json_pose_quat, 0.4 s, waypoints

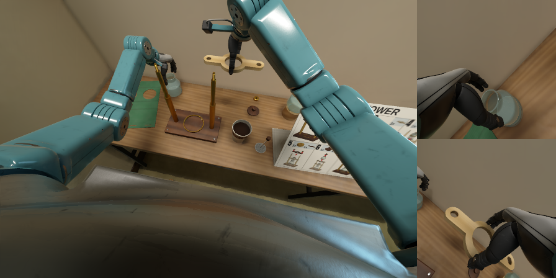R 592 19 1032, 0 0 -100, 100 0 0, 85, tips 16 -3 124, 21 97 126, 4 97 125. L 657 316 865, 0 0 -100, -99 11 0, 76, tips 15 -2 124, 21 -92 125, 4 -93 125. Base. Camera 126 12 1349, 43 9 -90, 20 -98 0
{"right": {"position": [0.592, 0.019, 1.032], "rotation": [0.002, 0.707, 0.707, 0.001], "gripper": 0.085, "thumb": [0.016, -0.003, 0.124], "index": [0.021, 0.097, 0.126], "middle": [0.004, 0.097, 0.125]}, "left": {"position": [0.657, 0.316, 0.865], "rotation": [0.002, -0.666, 0.746, 0.000], "gripper": 0.076, "thumb": [0.015, -0.002, 0.124], "index": [0.021, -0.092, 0.125], "middle": [0.004, -0.093, 0.125]}, "base": [0.000, 0.000, 0.000]}

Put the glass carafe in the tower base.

{"right": {"gripper": 0.070, "thumb": [0.016, 0.017, 0.125], "index": [0.021, 0.084, 0.126], "middle": [0.004, 0.090, 0.125]}, "left": {"position": [0.657, 0.315, 0.856], "rotation": [0.003, -0.666, 0.746, -0.001]}}
